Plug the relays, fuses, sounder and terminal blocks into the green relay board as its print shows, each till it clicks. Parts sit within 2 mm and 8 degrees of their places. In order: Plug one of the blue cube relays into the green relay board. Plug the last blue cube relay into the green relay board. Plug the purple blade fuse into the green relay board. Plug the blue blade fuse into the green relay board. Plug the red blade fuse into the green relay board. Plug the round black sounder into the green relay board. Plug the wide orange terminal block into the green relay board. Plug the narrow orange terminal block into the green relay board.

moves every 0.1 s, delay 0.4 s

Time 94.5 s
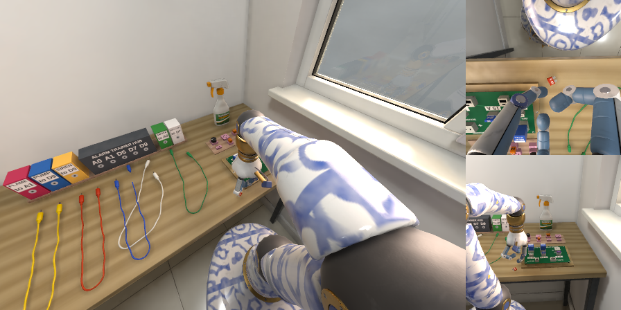C546 R511618328499600499400499494009t500500647i516509608m484509608e529533252

R500505500
R500502500
R498501499
R496501498
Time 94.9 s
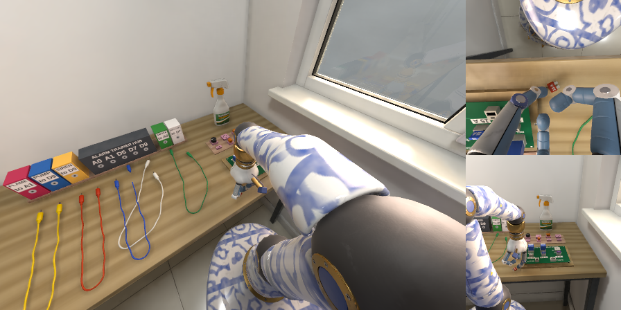C546 R510627329499600499400499496009t500500647i516509608m484509608e529532257

R494501497
R494500496
R493500495t500499501
R493500495
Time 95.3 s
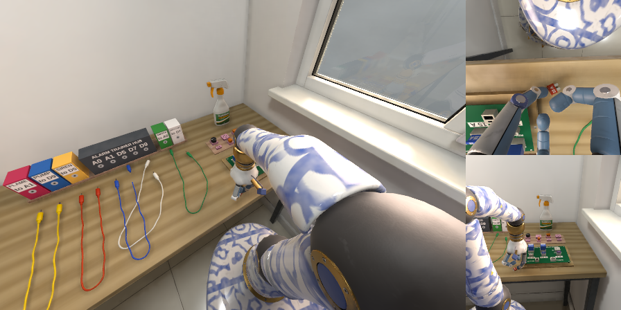C546 R510628329499600499400499496009t500500646i516509608m484509608e529532258

R494501496
R495501497
hold
hold
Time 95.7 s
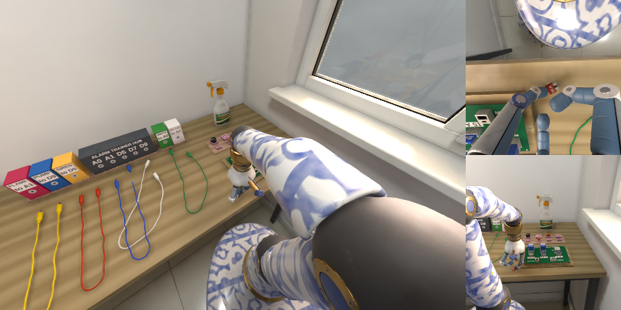C546 R507628328499600499400499496009t500500646i516509608m484509608e529532257

hold
R498501498
R496501497
R494501495
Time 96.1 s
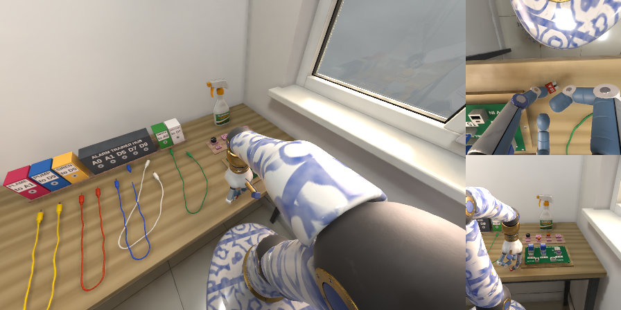C546 R505628326499600499400499496009t500500647i516509608m484509608e529532256

R493500495
R493500495t500499501
R493500495
R494500495t500500501
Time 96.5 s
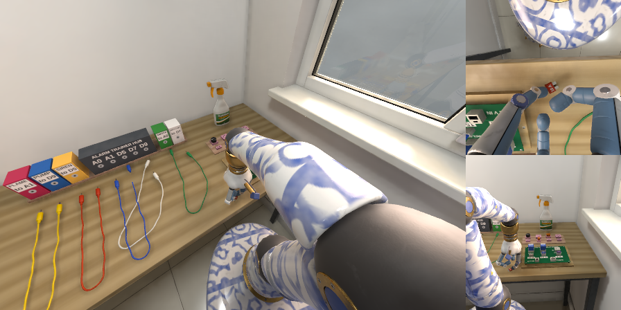C546 R504628325499600499400499496009t500500647i516509608m484509608e529533255

R495501496
hold
R499500500
R500499500t500499500
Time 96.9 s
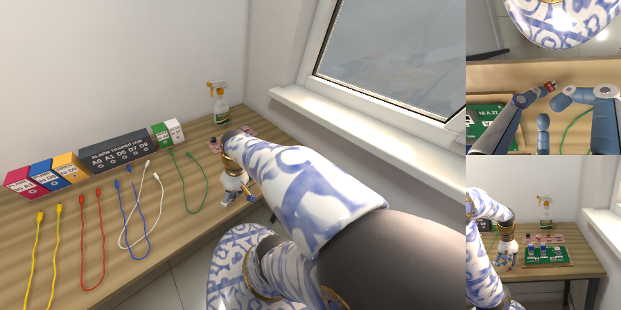C546 R502628324499600499400499496009t500500647i516509608m484509608e529533254

R500499500
R500498500
R500497500500501501500t500500499
R500496500500505500500
R501495501500510500500
R500495501500513500500
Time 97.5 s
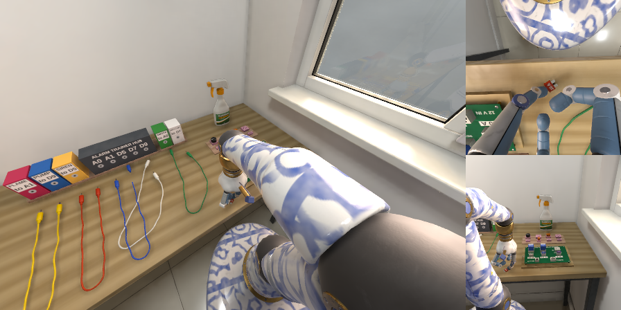C546 R501627323499600499400499496009t500500647i516509608m484509608e529533254

R500495501500515500500
R500494500500516500500
R500493500500517500500
R500493500500518500500
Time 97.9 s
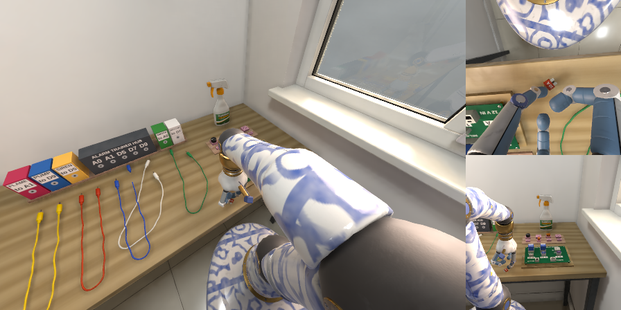C546 R500626322499600499400499501009t500500646i516509608m484509608e529533253

R500494500500519500500
R500494500500519500500
R500494499500519500500
R499495500499519500500e492502496
